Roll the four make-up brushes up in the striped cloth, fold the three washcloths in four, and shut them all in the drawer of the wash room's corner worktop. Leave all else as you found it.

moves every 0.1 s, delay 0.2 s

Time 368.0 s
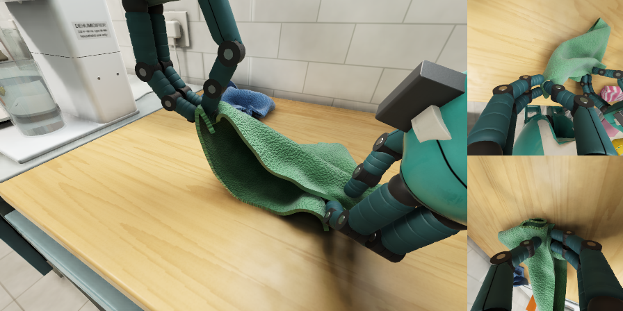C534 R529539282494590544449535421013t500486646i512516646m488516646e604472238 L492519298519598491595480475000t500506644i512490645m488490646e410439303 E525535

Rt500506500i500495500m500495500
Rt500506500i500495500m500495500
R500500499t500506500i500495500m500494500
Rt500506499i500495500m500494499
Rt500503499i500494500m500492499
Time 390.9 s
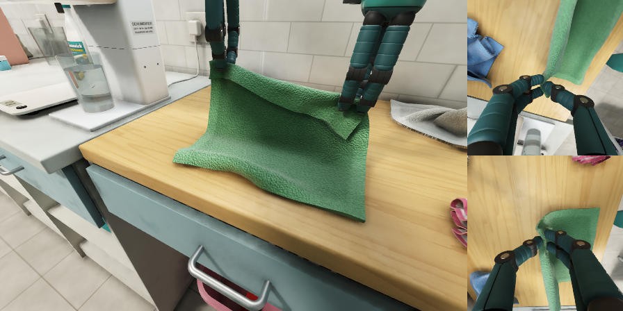C535 R540524315500600500455500411000t500489647i512506648m488507648e585460254 L495515335500600500483500401000t500505644i512490645m488491646e425446311 E525535

R504502505 L505502508
R506503508 L507504511
R507503510 L509504513
R508504511 L510504515
R508504512 L509503515
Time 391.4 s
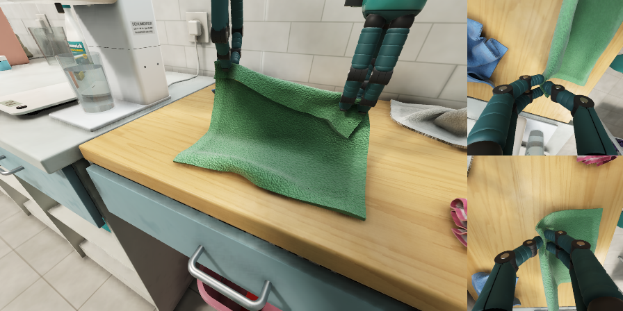C535 R542524317500600500455500411000t500489647i512506648m488507648e584461255 L497516339500600500483500401000t500505644i512490645m488491646e428447312 E525535

R508504513 L509503515
R508503512 L509503516
R508503511 L509503516
R508503511 L509502515
R506502509 L508502512
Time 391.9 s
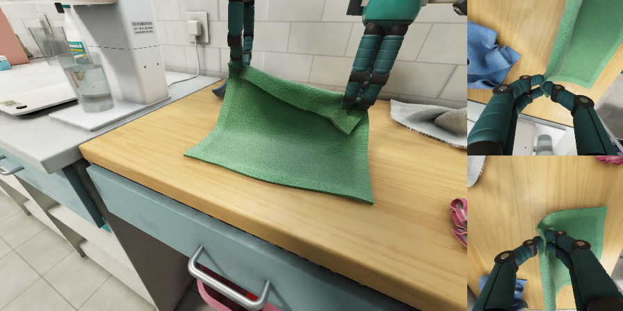C535 R546526323500600500455500411000t500489647i512506648m488507648e580463257 L502518346500600499483499401000t500505644i512490645m488491646e437451313 E525535

R504501506 L505502509
R502501504 L503501506501500500500
R501501502 L502500504
R501500501
hold
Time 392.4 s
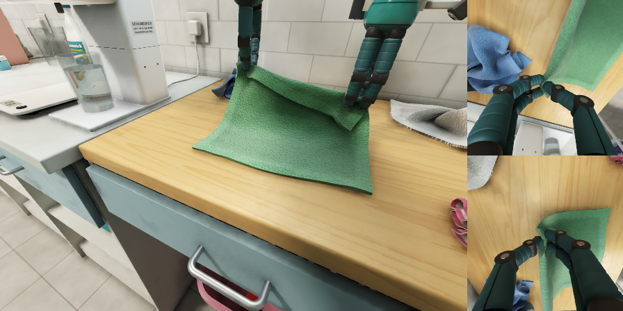C535 R549527328500600500455500411000t500489647i512506648m488507648e577464258 L506519353500600500483500401000t500505644i512490645m488491646e443453313 E525535

hold
L499500499
R500499499499500500500 L498499497e498495499
R499498497498500500500 L497499494
R498497496498500501500 L495497490501501501500
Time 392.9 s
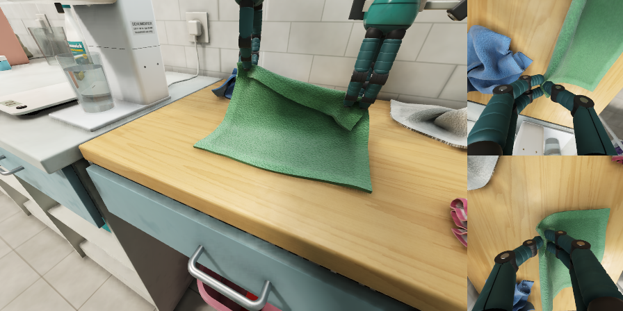C535 R549527328500600500455500411000t500489647i512506648m488507648e577464258 L506519353500600500483500401000t500505644i512490645m488491646e444453313 E525535

R498497494497500502500 L493498486502501502500
R498495492495500502500 L493496484502501502500
R498494490494500503500e500495501 L492497483502502502500
R497494489494500503500 L491498483502502502500
R497495489494500503500 L491499483502502502500
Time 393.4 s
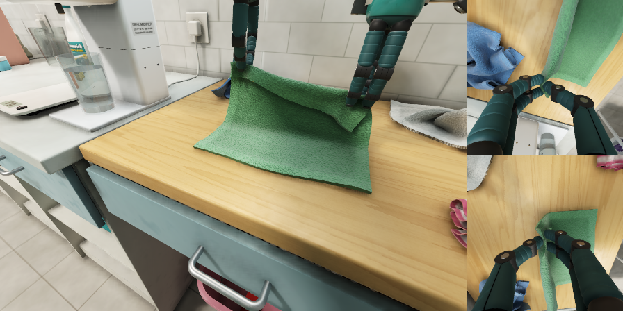C535 R548526325498600495455494411000t500489647i512506648m488507648e576464258 L503518347498600503482502402000t500505644i512490645m488491646e438449313 E525535

R496496489493500503500 L491499483502502502500
R496498488492500503500 L492502483501502503500
R495499488492500504500 L492504484501501503500
R496500488492500504500 L491505484501502503500
R495502488492500504500 L491506483500502503500
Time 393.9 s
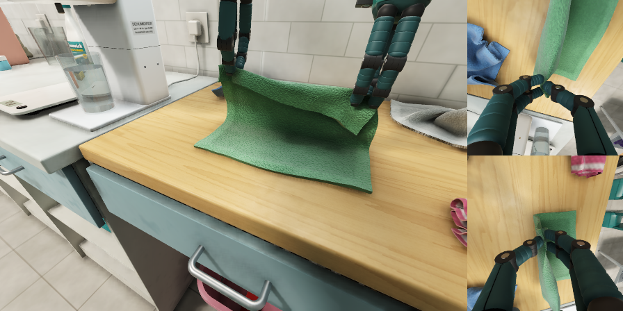C535 R546523318491598480456479413000t500490647i512506648m488508649e576463259 L498518337493600507477505403000t500505644i512490645m488491646e432446312 E525535

R495503488493500503500 L492507484500501503500
R496503488493500503500 L492508485500501503500e497497499
R496504489493500503500 L492510486500501503500
R496505490494500503500 L493511487500500503500
R497506490494500502500 L493513487500500503500
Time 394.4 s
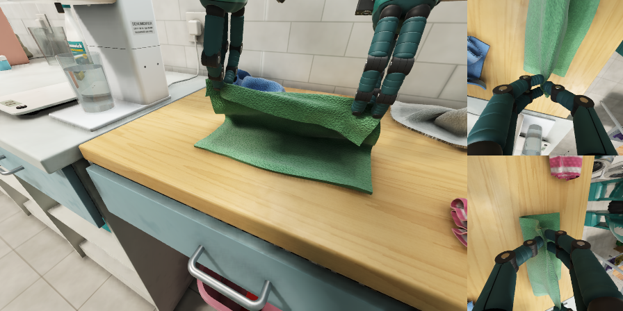C535 R543524311485593467458464417000t500490646i512506648m488508649e575466259 L494521328488599508474505403000t500505644i512490645m488491646e429445311 E525535

R497505491495500502500 L493512488499500503500
R498504493496500502500 L494511490
R499503495497500501500 L495510492500500502500
R500502497 L496507495
R501501498499500500500 L498504498
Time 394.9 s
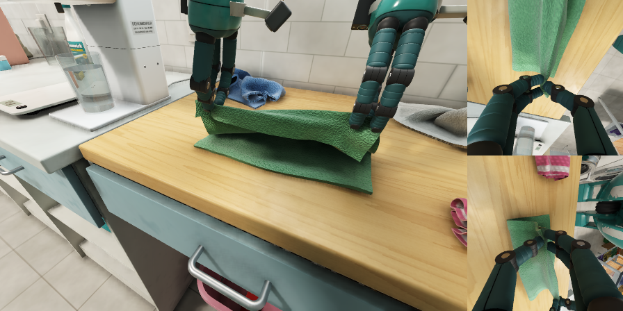C535 R541526306481589459460454421000t500490646i512506648m488508649e574470259 L490527322484598508474504403000t500505644i512490645m488491646e429447312 E525535

hold
hold
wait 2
R501501499 L499502499
R500502497 L498504498
R499503494 L498507497
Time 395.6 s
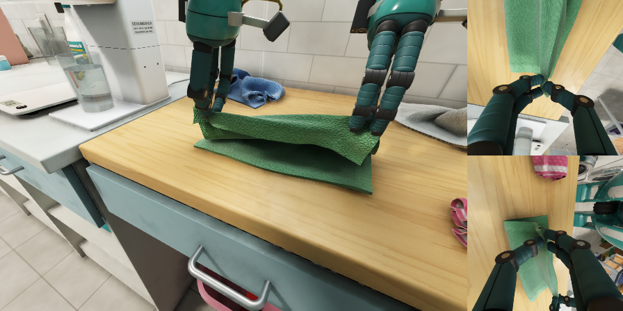C535 R540527306480588457460453421000t500490646i512506648m488508649e574470259 L490529321483598508474504404000t500505644i512490645m488491646e429447312 E525535

R498504493 L498508496
R499505494 L498509496
R499505496e505499497 L498509498
R500505498501501500500 L498509499
R501506499502501499500 L499509500
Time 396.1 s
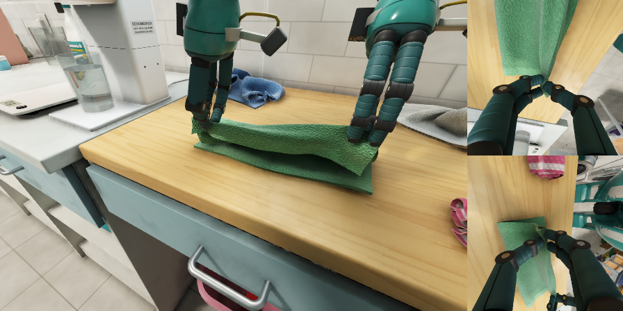C535 R539529302480588457460453421000t500490646i512506648m488508649e577472258 L489533318483598508474504404000t500505644i512490645m488491646e429449312 E525535

R502507499502500499500 L500509501
R501507500502500499500 L500509501
R501507500503500498500 L500508501
R502506501505500497500 L500507502
R503506504507500497500 L500505504
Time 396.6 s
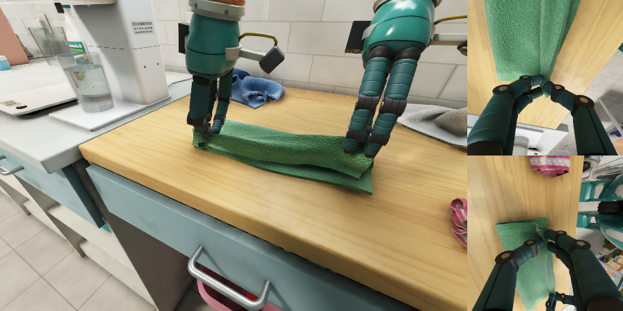C535 R537531304481590460459456420000t500490646i512506648m488508649e578471259 L488536320483598508474504403000t500505644i512490645m488491646e428450314 E525535

R504506506508500496500 L501504505
R505506508509500496500 L502504506
R506506510509500496500 L502504507
R506505509507501496500 L502503507
R505503507505501497500 L501503505
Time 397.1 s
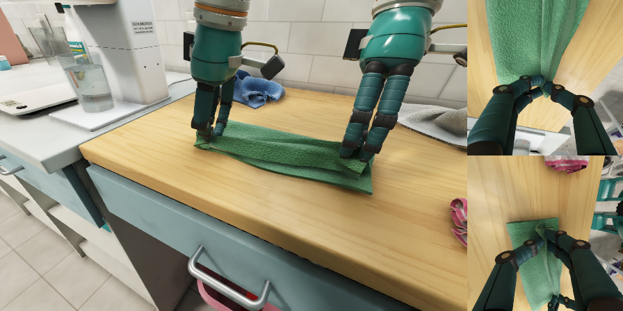C535 R540536305487595473457470415000t500490646i512506648m488508649e582472255 L490539320483598508474504404000t500505644i512491645m488491646e431453313 E525535

R504501505 L500502503
L500502502
hold
hold
R502500499503499498500t500516493m500485493
R502499497506498497500t500509495i500493496m500492495
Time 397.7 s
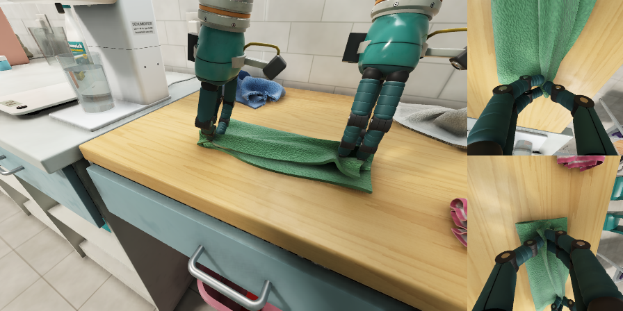C535 R541537307490597478456475414000t500490646i512506648m488508649e583472255 L491540322483598508474504404000t500505644i512491645m488491646e432454314 E525535

R502499497507498497500t500496498i500506498m500504497
R502499497506498497500t500488499i500515499m500513498
R502500497506498497500t500486500i500516499m500513498e509492495
R501501497507498498500t500489500m500511499
R500502496506498498500t500495500m500505500
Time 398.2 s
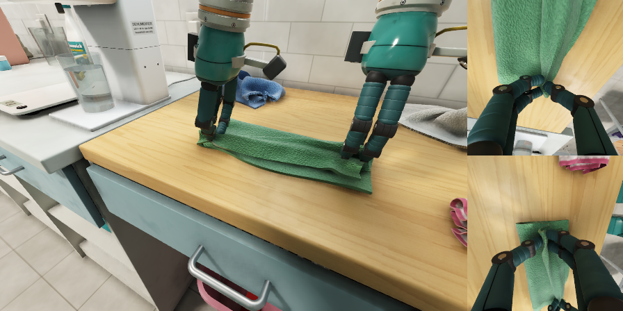C535 R540536308494599486458485411009t500486645i512512647m488513647e586469255 L489538323483598508474504403000t500505644i512491645m488491646e430452315 E525535

R500503496506498497500t500499500i500502500
R499504497506498497500
R500504497505498498500t500501500
R500502498503499499500
R500501499
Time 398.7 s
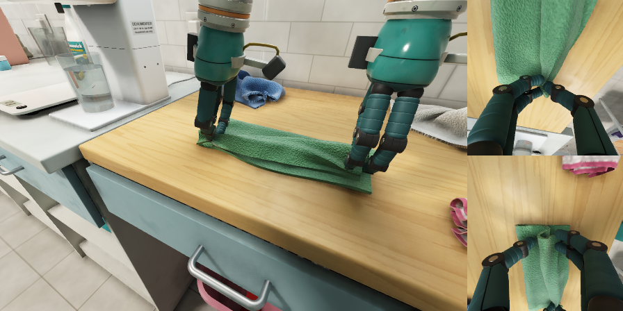C535 R540537306499600498461498408030t500476645i512523646m488523646e590467252 L489538323483598508474504403000t500505644i512491645m488491646e430452315 E525535

hold
hold
hold
R498500502500502500500
R496500504499505500500
R495500505499506501500
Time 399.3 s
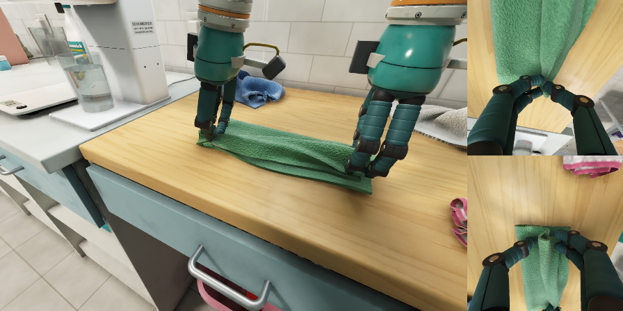C535 R540538305500600500462500408029t500476645i512523646m488523646e591467251 L489538323483598508474504403000t500505644i512491645m488491646e430452315 E525535

R496502504499505501500
R498504502499503500500
R499504501
hold
hold
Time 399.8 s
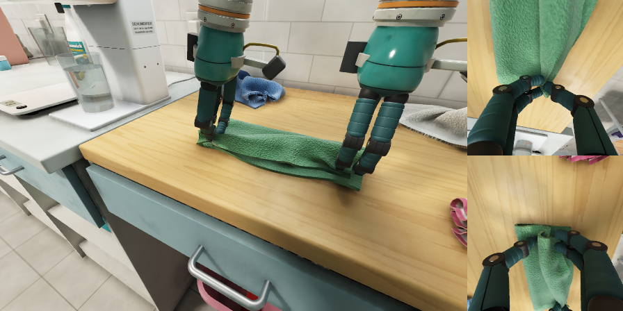C535 R539539307499600499454498411029t500476645i512523646m488523646e589468253 L489538323483598508474504403000t500505644i512490645m488491646e430452315 E525535

R501501501t500495500i500504500m500505501
R501501501500499500500t500487500i500513500m500515501
R501501501500498500500t500478500i500520500m500526500
R501501501501498500500t500473499i500521500m500533498
R501501501501498500500t500476498i500515500m500531497
R501501501500498499500t500492500m500522497
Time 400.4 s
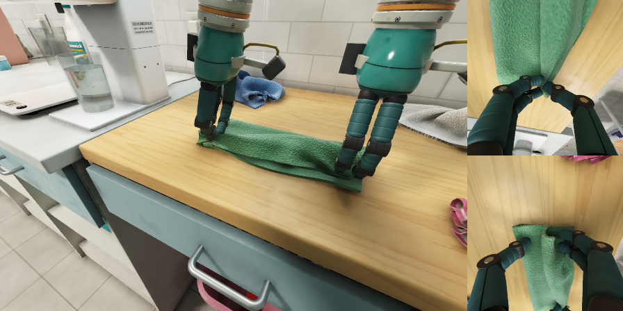C535 R539539307499600498456498410051t500465646i512534647m488532647e589468253 L489538323483598508474504403000t500505644i512490645m488491646e430452315 E525535

R502501501500498499500t500502501
Rt500505501m500505499
R501500501500498500500m500499500
R501500502m500495501
R501500502500498500500m500493502
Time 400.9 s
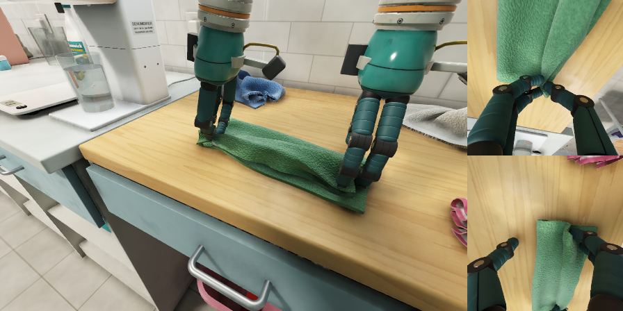C535 R541540306500600499458499409090t500449646i512548647m488563644e590469251 L491540322483598508474504404000t500505644i512490645m488491646e432454313 E525535

R502500501m500491502
R502500501501499500500m500490502
R502501501501498500500m500490502
R501501501m500491501
R501501502500498499500m500492501
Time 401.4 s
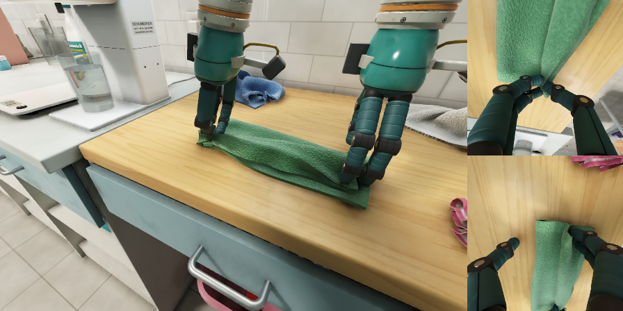C535 R542540307500600499461499408086t500450646i512548647m488557645e590469251 L491540322483598508474504404000t500505644i512490645m488491646e432453314 E525535

R501501502
R502501502500499500500m500494501
R501501501501499500500m500495500
hold
hold
